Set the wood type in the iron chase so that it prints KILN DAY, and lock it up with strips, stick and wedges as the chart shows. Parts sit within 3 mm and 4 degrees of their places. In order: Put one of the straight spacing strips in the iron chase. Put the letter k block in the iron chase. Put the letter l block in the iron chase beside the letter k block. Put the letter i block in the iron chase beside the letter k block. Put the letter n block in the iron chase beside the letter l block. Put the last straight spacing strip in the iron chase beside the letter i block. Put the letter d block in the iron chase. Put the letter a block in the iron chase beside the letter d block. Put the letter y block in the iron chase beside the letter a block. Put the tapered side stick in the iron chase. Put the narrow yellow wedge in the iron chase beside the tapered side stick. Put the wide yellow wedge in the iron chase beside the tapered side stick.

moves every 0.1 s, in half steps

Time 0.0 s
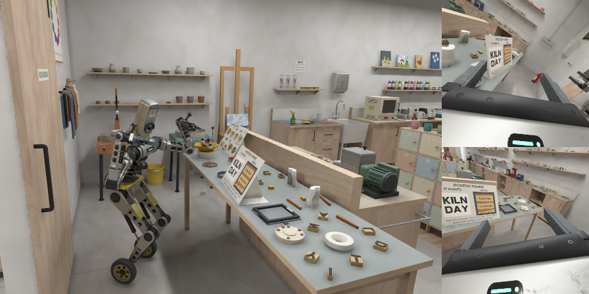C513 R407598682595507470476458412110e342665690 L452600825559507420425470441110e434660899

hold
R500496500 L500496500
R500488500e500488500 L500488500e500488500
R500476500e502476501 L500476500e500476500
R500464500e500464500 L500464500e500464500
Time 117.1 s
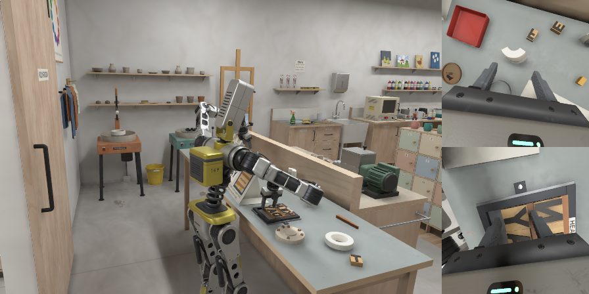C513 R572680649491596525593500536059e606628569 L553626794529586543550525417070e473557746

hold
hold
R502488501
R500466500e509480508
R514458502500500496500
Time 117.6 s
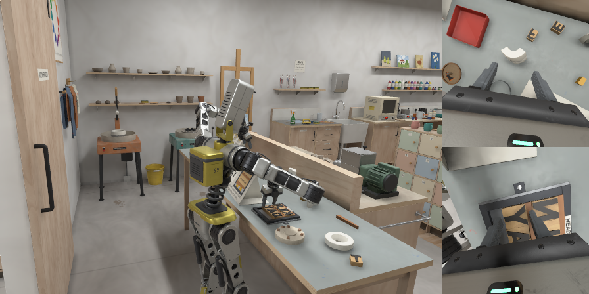C513 R573676649491597524593499536054e607626569 L553626794529586543550525417070e473557746

R545470502500502485500
R575482502501502478484
R598488501500502474500
R606490496498502475500
R608490492495502476500
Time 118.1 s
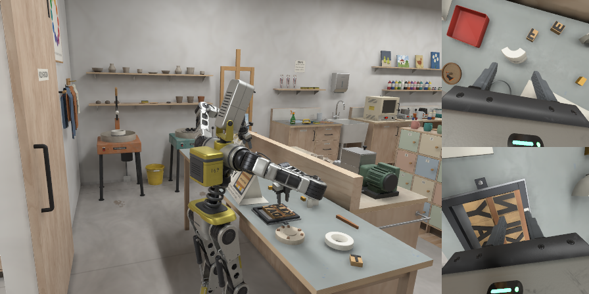C513 R595672649511597524592481534038e608620566 L553626794529586543550525417070e473557746

R609488486494502478500
R605486478494502480500
R603488473489502484500
R601492468486500487500
R600494465485500489500
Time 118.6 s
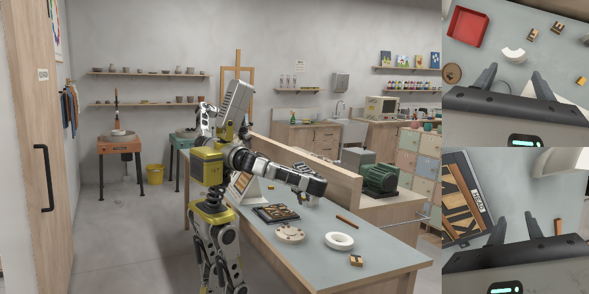C513 R623669642526596514589471536038e607615562 L553626794529586543550525417070e473557746

R599496462484502491500
R598498460483502495500
R595502458479502498500e509486515
R595504458478502501500
R593508456474502504500
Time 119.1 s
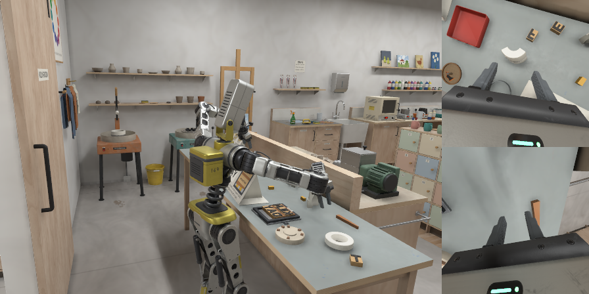C513 R649669631528596497589476539038e609612564 L553626794529586543550525417070e473557746

R592512453473502508500
R590514454470502509500
R584516458472504510500
R573520462474504510500
R555520469476502509500
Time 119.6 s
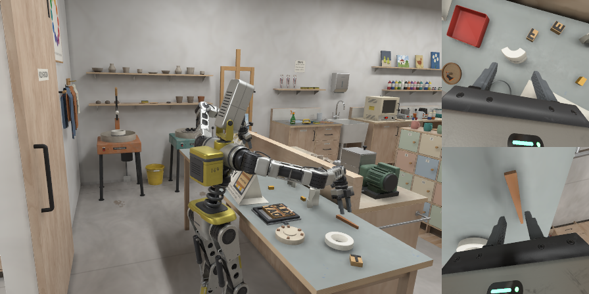C513 R671673620518594472591495541038e613613580 L553626794529586543550525417070e473557746

R533520479482502505500
R516514489490502502500
R506508496
hold
hold
hold
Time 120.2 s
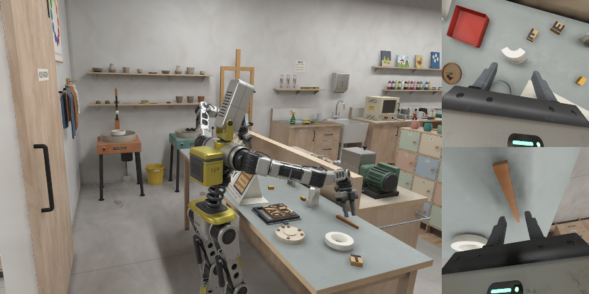C513 R674676618516593466592499540038e614614587 L553626794529586543550525417070e473557746

R501518498499500502500
R500536496
R500538496
R502526496
hold
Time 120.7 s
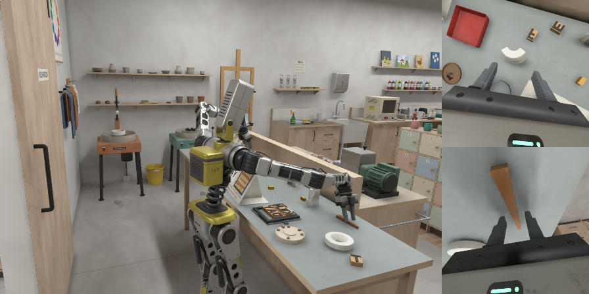C513 R675683617515593466592500540038e614616589 L553626794529586543550525417070e473557746

hold
R500500500
R500500500500500500462
hold
R500500500
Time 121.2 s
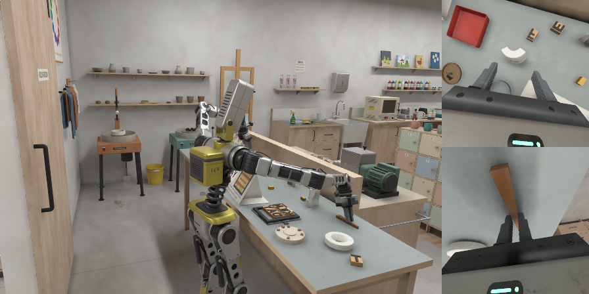C513 R675683617515593465592500540013e614617589 L553626794529586543550525417070e473557746

hold
R500482500
R500448500
R500440500
R500466500
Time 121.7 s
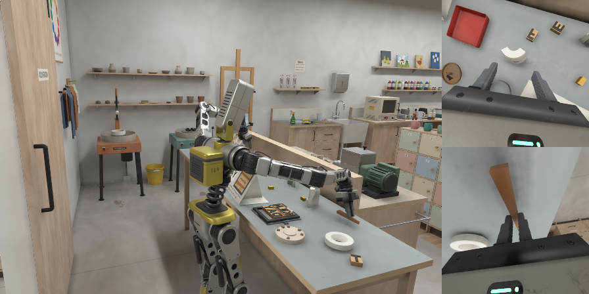C513 R675675617515593466592500540013e614613587 L553626794529586543550525417070e473557746

hold
hold
hold
R477486507509498495500
R450474515517496492500
